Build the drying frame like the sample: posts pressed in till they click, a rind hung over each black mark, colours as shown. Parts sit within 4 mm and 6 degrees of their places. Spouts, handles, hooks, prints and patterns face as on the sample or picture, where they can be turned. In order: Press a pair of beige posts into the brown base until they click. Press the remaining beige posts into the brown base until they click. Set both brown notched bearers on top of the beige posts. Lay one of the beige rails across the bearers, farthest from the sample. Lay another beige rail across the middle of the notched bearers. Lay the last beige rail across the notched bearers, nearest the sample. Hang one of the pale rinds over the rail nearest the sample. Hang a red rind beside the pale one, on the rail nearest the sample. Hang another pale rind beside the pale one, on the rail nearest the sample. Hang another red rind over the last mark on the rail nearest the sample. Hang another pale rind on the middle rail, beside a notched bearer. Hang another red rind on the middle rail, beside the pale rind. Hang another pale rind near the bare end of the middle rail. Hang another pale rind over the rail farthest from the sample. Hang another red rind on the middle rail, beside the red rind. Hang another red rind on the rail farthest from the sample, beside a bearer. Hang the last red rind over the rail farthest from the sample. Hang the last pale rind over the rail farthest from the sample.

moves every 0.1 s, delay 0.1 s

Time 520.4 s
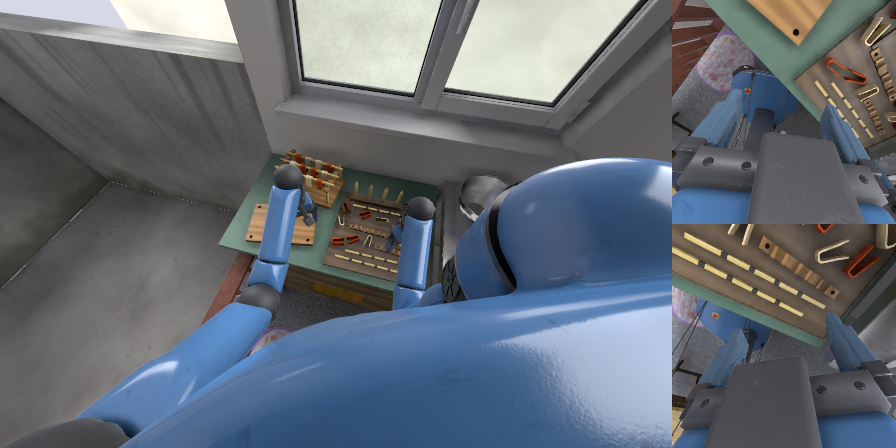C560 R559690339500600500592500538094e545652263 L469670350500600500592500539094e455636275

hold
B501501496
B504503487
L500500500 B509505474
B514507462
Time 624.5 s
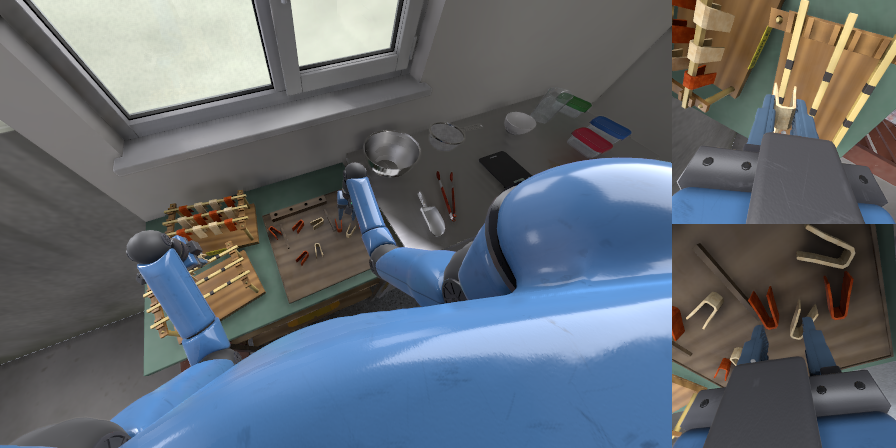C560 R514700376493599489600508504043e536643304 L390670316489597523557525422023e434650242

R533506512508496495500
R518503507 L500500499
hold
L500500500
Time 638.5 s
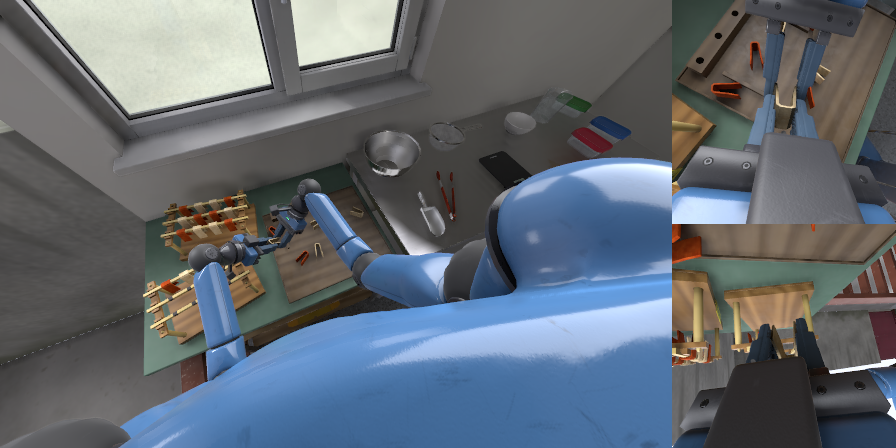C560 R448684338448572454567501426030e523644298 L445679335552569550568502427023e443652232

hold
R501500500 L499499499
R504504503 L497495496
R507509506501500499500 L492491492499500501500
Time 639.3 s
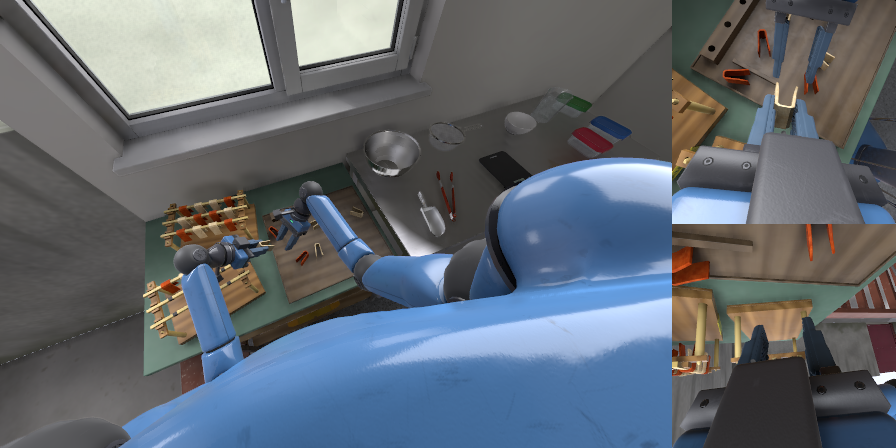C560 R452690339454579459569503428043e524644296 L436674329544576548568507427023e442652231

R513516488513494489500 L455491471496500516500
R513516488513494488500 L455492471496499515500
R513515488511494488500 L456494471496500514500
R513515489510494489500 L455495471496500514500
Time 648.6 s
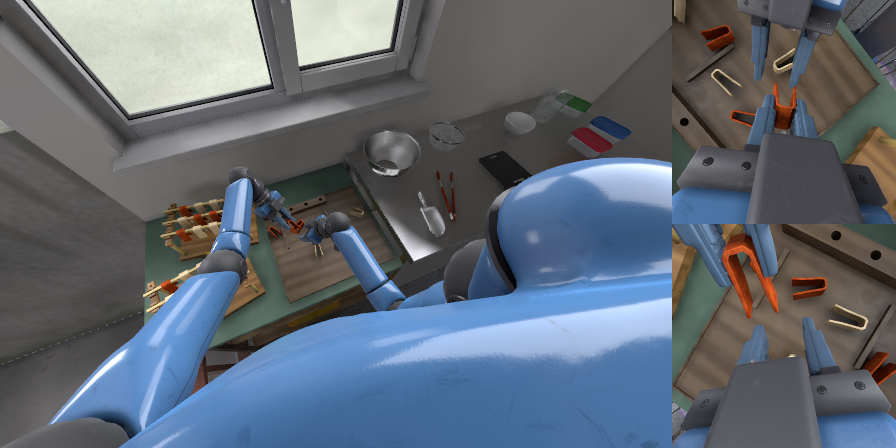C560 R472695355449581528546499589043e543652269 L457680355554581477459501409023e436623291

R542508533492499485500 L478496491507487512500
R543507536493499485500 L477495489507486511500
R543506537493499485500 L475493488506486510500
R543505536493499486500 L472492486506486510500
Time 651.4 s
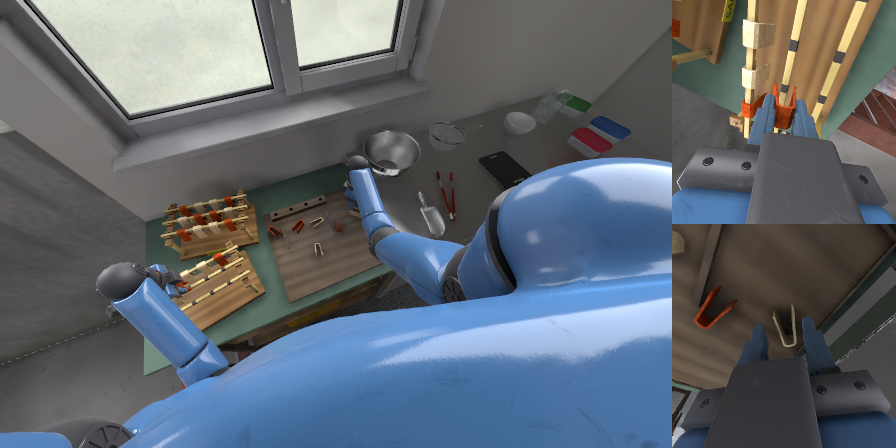C560 R519702393500600500541500591043e535638315 L381673296487598518555522419023e438652232

R500502500 L497526506490501493500
R500513500 L497525504491501494500
R500524500 L498521501493500495500
R500527500 L500516500495500496500
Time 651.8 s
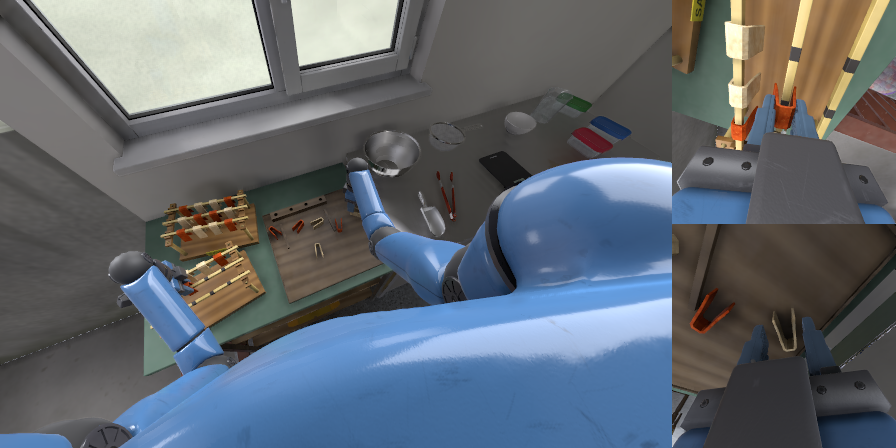C560 R519706393500600500541500591043e535637315 L380684297497600504555505417023e433650238

R500523500500499500500 L501511500496500498500
R500513499 L501506500
R500504499
hold
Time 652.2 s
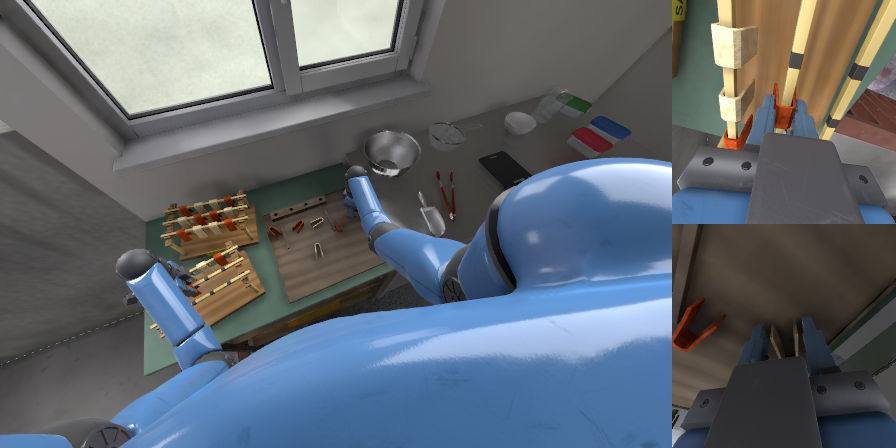C560 R519715393500600500540500592043e534636317 L380688298500600499556500417023e432650240

R500500500500500500484 L500500499500500500512
hold
hold
hold
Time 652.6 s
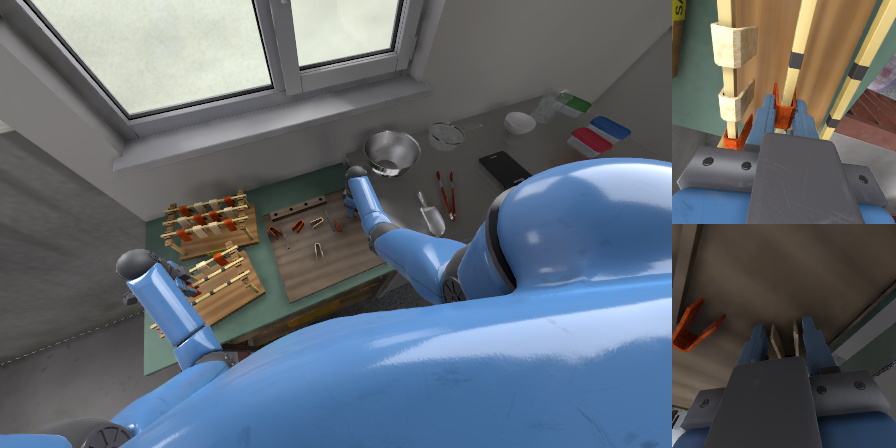C560 R519715393500600500540500592043e535636317 L380688297500600500556500417027e432650240

L500500500
hold
R500497500 L500498500
R500485500 L500489500504500503500
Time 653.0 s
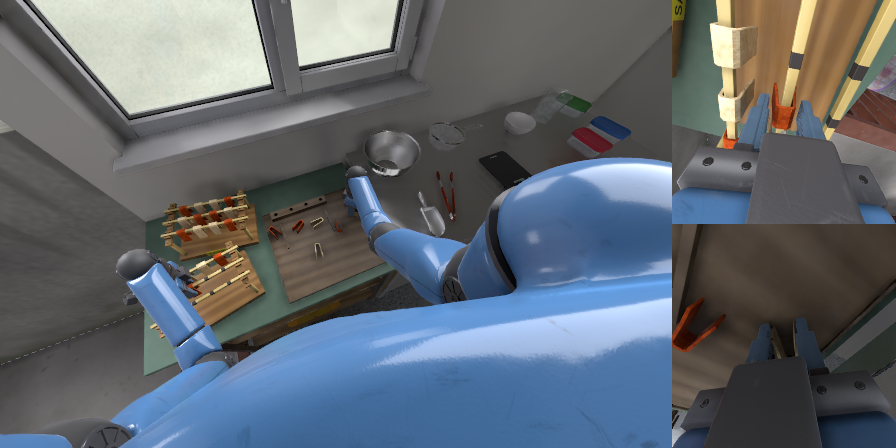C560 R519715393500600500540500592029e535636317 L380688297500600499556500417035e432650240

R499474499500501500500 L501481501509499505500
R492475495498507501500 L508480504513496503500
R484482491495513502500 L515484507514493501500
R478486489493516502500 L521489513515491499500
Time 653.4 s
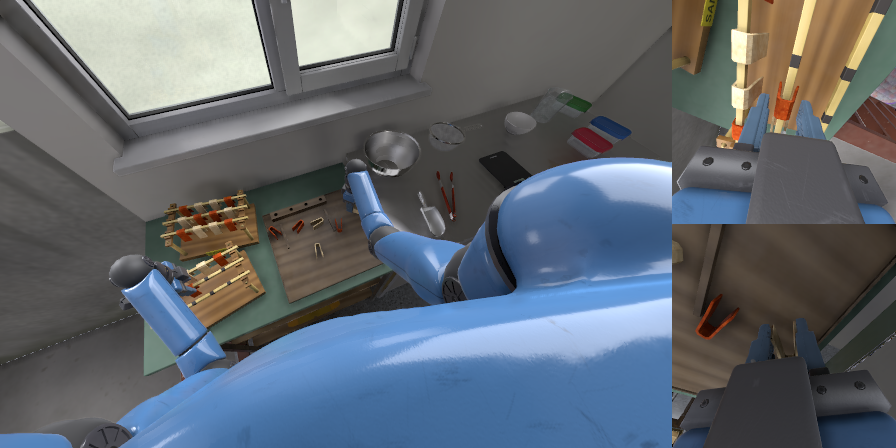C560 R516705392499600498546502589029e534637315 L382681299495599514559515420035e435651236

R474487488493517502500 L526492518515490497500
R470487487493516501500 L530493521515490495500
R468486485493516501500 L533494523515490495500
R465485484493516501500 L535495525515490495500
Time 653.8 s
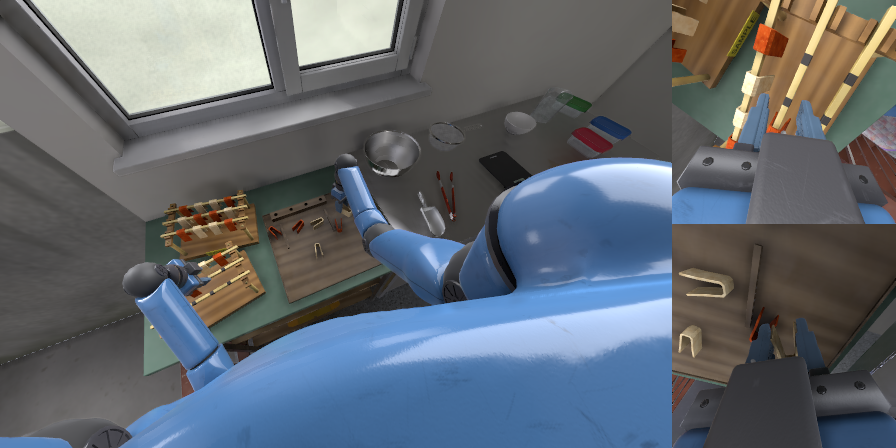C560 R504700386495599488567512574029e531636316 L394677307495594535571528435035e442652229

R464485483493516500500 L536495526515491494500
R464484483493516500500 L537495527515492494500
R463485483492516500500 L537495527515492494500
R462485483492516499500 L537495528515492493500
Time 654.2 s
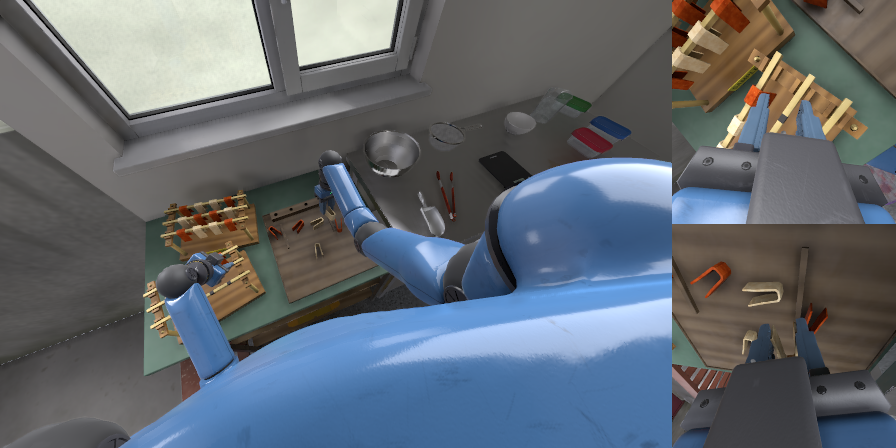C560 R488693379491598480583519553029e525634317 L410675319496584554581534453035e448652221

R463485483492515499500 L537495528515492492500
R463485483492515499500 L536495527515492492500
R464484483492516498500 L536495526515493492500
R465485483491516498500 L536495526515494491500
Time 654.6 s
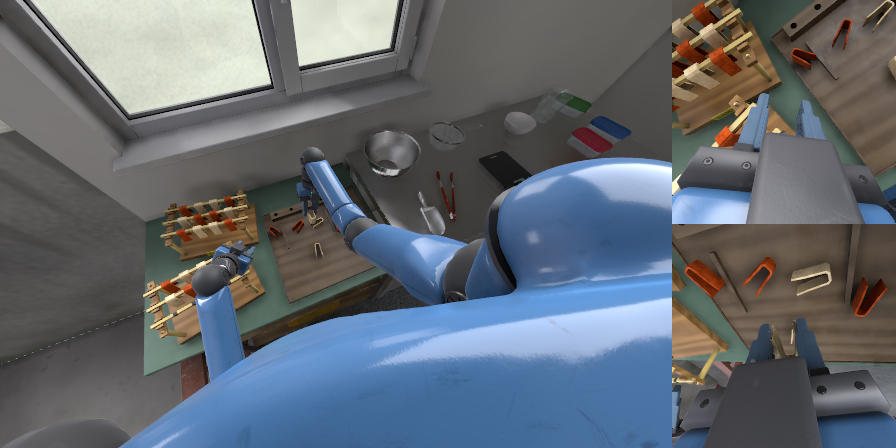C560 R472686371487595471593522530029e518631318 L427673331497570571590533471035e449652215

R465485484491515498500 L535494525514494491500
R466485485491515497500 L534493525514494491500
R468485486492514497500 L532494524515495490500
R473487487493512497500 L527495520513496491500
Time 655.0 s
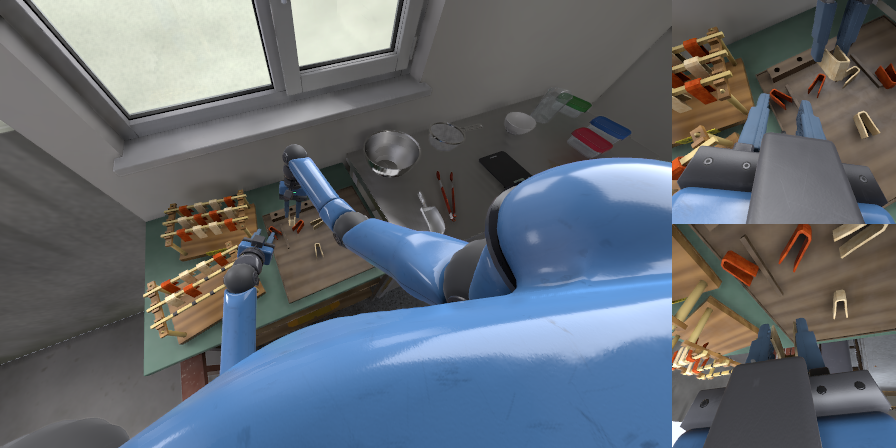C560 R456680364484591462598519505029e511626320 L442670342498553585596524487035e446652213

R480490490494509498500 L521495514509497494500
R489495495497505499500 L513497507505499497500
hold
L500500500
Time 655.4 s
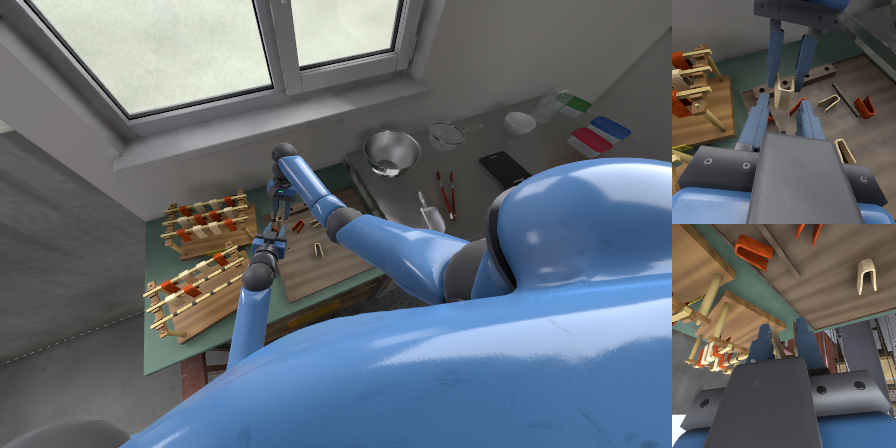C560 R449676361482589458598516493029e506623321 L450668347499543590598517493035e445652214

hold
hold
R500499500
hold
hold
R500499500
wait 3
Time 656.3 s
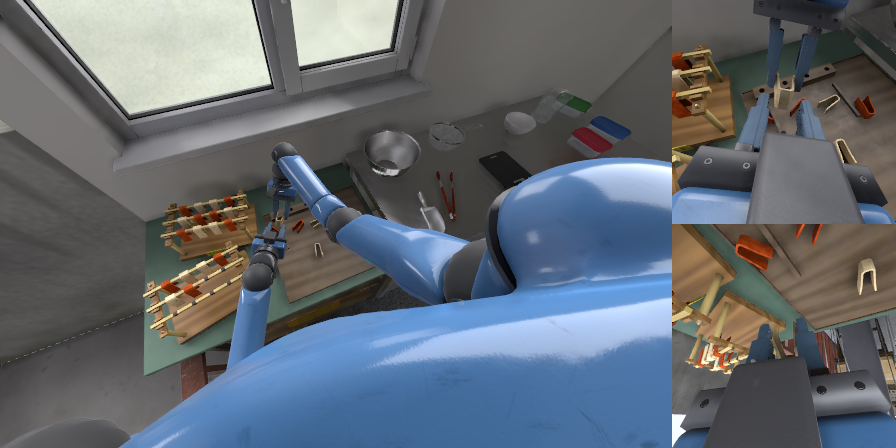C560 R449676361482589458598517493029e506623321 L449668347499543590598518492035e445652214

L500504509501500499500
L500508518
L500508521501499499500
L500507517
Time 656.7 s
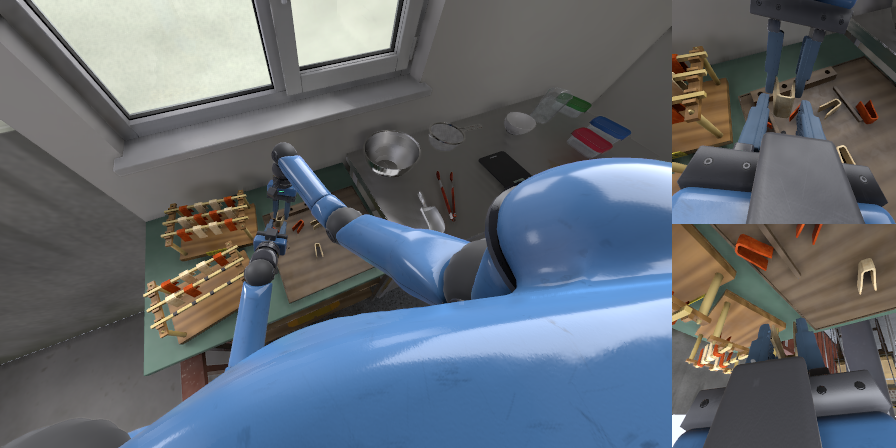C560 R449676361482589458598517493029e506623321 L449671352500542591598517493035e445652218

L501504510500500499500
L500500503500500499500
hold
L500499498500500500486
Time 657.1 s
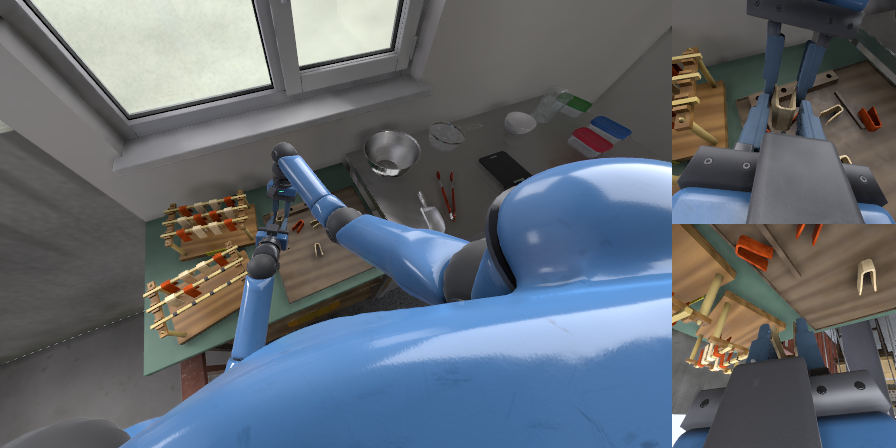C560 R449676361482589458598517493029e506623321 L449672356500542591599515493035e446652222

L500500499
hold
hold
hold
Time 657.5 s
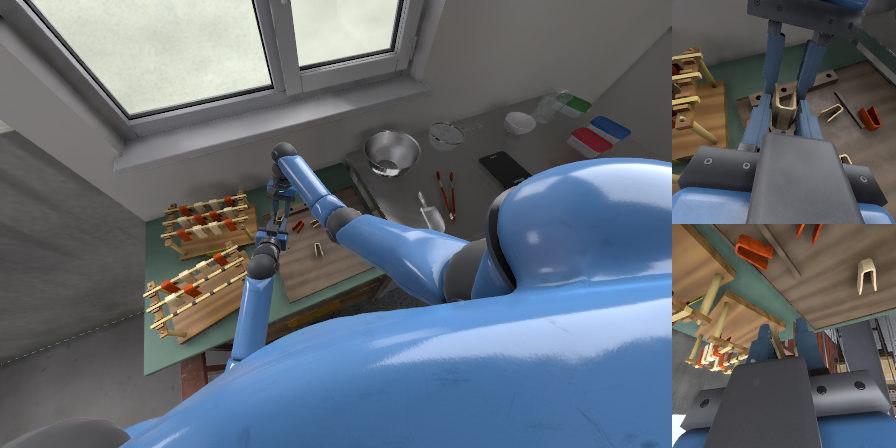C560 R449676361482589458598517493029e506623321 L449672356500542591599515493025e446652222

hold
R501499499500500500514
hold
R500500500
R500500500
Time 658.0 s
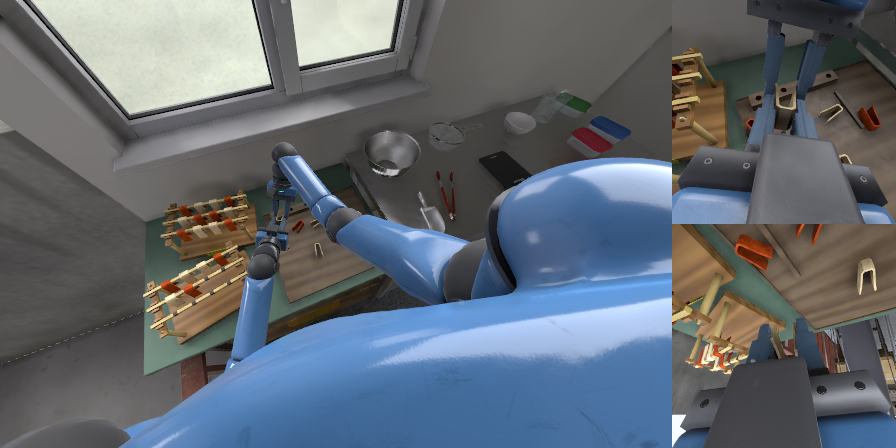C560 R449676361482589458598517493033e506623321 L449672356500542591599515493023e446652222

hold
hold
R500500501 L500499498
R500502506 L501495489
R502506509501500500500 L500491480499500501500
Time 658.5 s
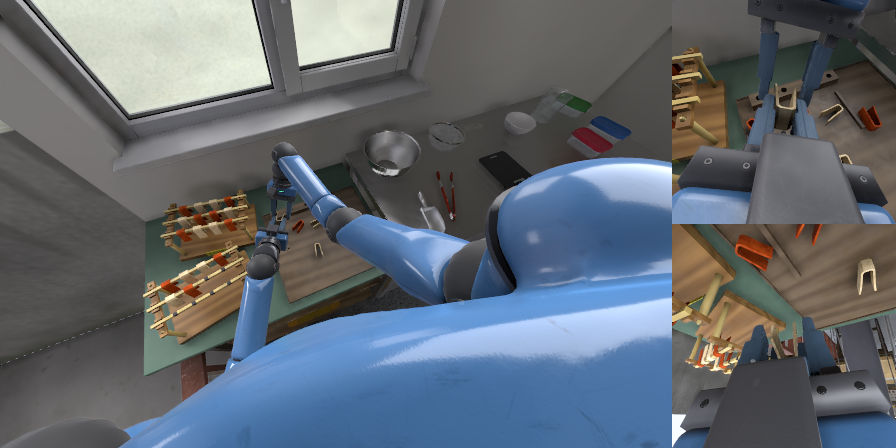C560 R449676361482589458598517493043e506623321 L449672355500542591599515493023e446652222

R512514502507497499500 L495493480495501505500
R523521490512493498500 L490497483490503509500
R531524479514492497500 L487498484488505511500
R535524473514493497500 L484499483487505511500
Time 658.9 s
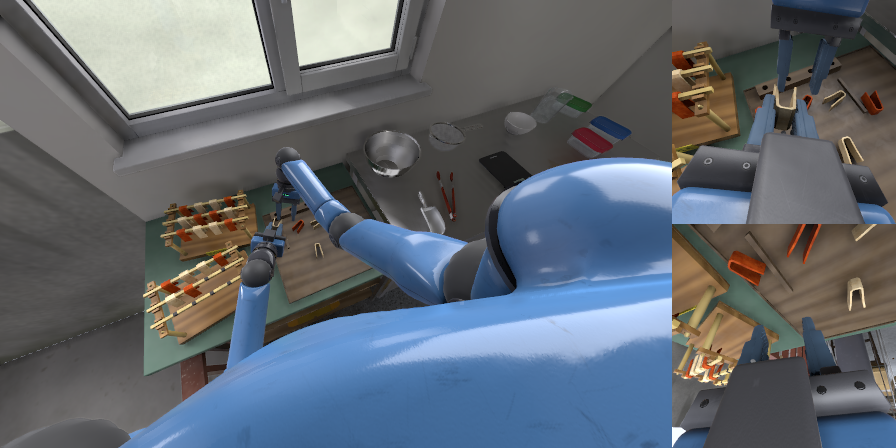C560 R454682362485593465599516499043e510628316 L447670347498549587597522490023e446652217

R536524470513493497500 L482499482487505511500
R535524470512493496500 L480498482487506510500
R535524471512492496500 L478498481487506510500
R534524472512492495500 L478498481487506510500
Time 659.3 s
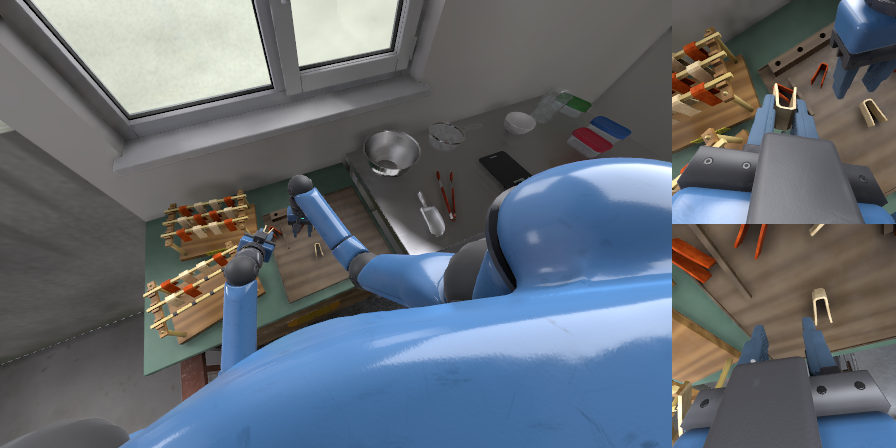C560 R470693349493598484599510512043e522644296 L439669340496565576591534476023e446652218

R529520477510494496500 L478498481487507509500
R522515483508495497500 L477498481487507509500
R512508491505497498500 L476498481486507509500
R504503497 L476498481486507509500
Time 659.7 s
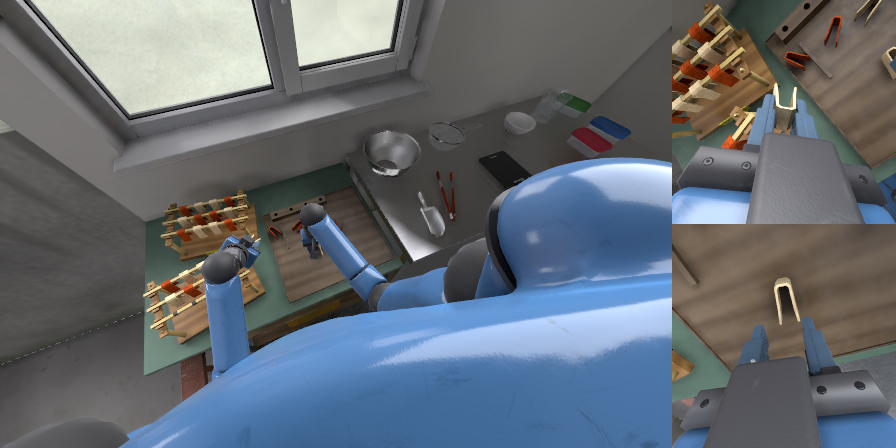C560 R482702339499600499597501523043e534651279 L429668331493578563582540459023e446652221

L476499481487508508500
L477500481486508507500
L478500481486508507500
L478501481486508506500
